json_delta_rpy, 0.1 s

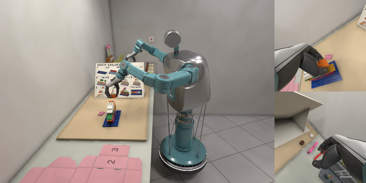R 428 -352 197, 0 1 -100, 99 -14 0, 40, tips 15 19 124, 21 74 125, 4 74 125. L 627 191 140, 0 0 -100, -100 -6 0, 27, tips 15 -24 124, 21 -65 125, 4 -66 125. Base. Camera 618 1266 617, -13 -91 -40, -98 17 -5

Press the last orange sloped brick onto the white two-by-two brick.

{"left": {"position": {"x": 3.9, "y": 16.6, "z": 8.4}, "rotation": {"roll": 0.0, "pitch": 0.0, "yaw": -3.5}, "grip": 0.13}}
